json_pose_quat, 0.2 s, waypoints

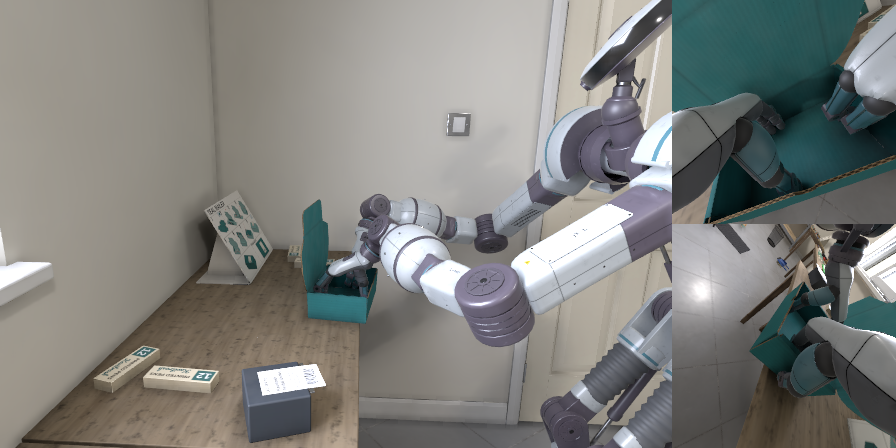R 685 -369 807, 30 -7 -95, 22 98 -1, 10, tips 22 52 150, 29 82 153, 6 82 152. L 726 -216 803, 1 -9 -100, -99 17 -2, 97, tips 20 0 154, 30 -117 155, 5 -118 154. Base. Camera 794 1027 1333, -3 -97 -24, -100 3 1
{"right": {"position": [0.685, -0.369, 0.807], "rotation": [0.155, 0.109, 0.982, -0.021], "gripper": 0.010, "thumb": [0.022, 0.052, 0.150], "index": [0.029, 0.082, 0.153], "middle": [0.006, 0.082, 0.152]}, "left": {"position": [0.726, -0.216, 0.803], "rotation": [0.028, 0.644, -0.763, 0.037], "gripper": 0.097, "thumb": [0.020, 0.000, 0.154], "index": [0.030, -0.117, 0.155], "middle": [0.005, -0.118, 0.154]}, "base": [0.000, 0.000, 0.000]}

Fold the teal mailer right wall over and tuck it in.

{"right": {"position": [0.687, -0.366, 0.811], "rotation": [0.155, 0.108, 0.982, -0.020], "gripper": 0.000, "thumb": [0.025, 0.077, 0.139], "index": [0.029, 0.070, 0.149], "middle": [0.006, 0.076, 0.150]}, "left": {"position": [0.725, -0.216, 0.795], "rotation": [0.032, 0.643, -0.764, 0.035], "gripper": 0.099, "thumb": [0.022, 0.002, 0.154], "middle": [0.006, -0.118, 0.154]}}
